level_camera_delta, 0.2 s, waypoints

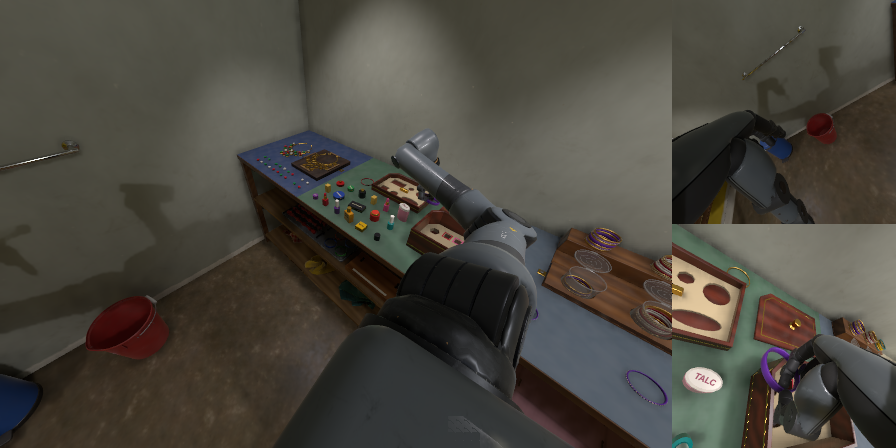R 327 491 644, -14 97 -22, 96 19 23, 0, tips 17 37 107, 24 52 108, 6 44 68, -13 41 60. L -555 246 -18, 0 100 0, 81 0 -59, 96, tips 17 13 122, 29 -106 123, 6 -107 125, -18 -107 121. Base. Head -54 43. Camera 629, 0 68 73, 100 0 0

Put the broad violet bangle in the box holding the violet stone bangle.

R500500500t500501500i500498499m500500499r500500500 L500500500 B457500500
